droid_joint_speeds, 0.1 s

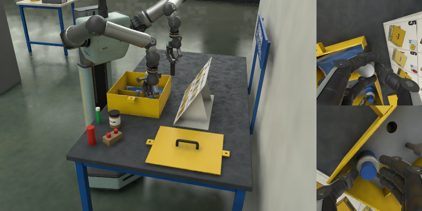R joints 117 5 -121 89 -62 31 0, 528 -7 119, -7 0 -100, -99 12 7, 38, tips 0 -29 145, 23 26 147, 0 27 147, -23 26 146. L joints 144 48 -125 125 -76 32 -4, 428 255 238, 1 -1 -100, 96 27 1, 24, tips 0 17 144, 23 6 142, 0 -25 147, -23 8 142. Torso joints 667. Base. Camera 1702 -969 912, -66 57 -49, 65 76 1

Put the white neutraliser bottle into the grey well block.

[0.13, 0.03, 0.05, 0.01, -0.09, 0.12, -0.04, 0.71, 0.000, 0.000, 0.000, 0.000, 0.000, 0.000, 0.000, 0.000, 0.000, 0.000, 0.000, 0.000, 0.00, 0.00, 0.00, 0.00, 0.00, 0.00, 0.00, 0.93, 0.000, 0.000, 0.000, 0.000, 0.000, 0.000, 0.000, 0.000, 0.000, 0.000, 0.000, 0.000, 0.000, 0.000, 0.000, 0.00]
